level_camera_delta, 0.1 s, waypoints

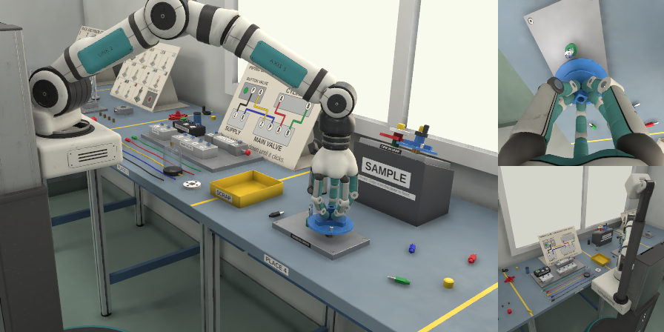R 191 513 1132, -1 100 -2, 85 -1 -53, 18, tips 0 -16 147, 15 -5 146, 10 14 147, -10 15 147, -17 -5 147. Base. Camera 590, 0 34 94, 100 -1 0

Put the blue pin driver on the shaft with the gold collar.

R500516500500500500485t499514492i486505492m487484489r511482488l519507488 B500500500
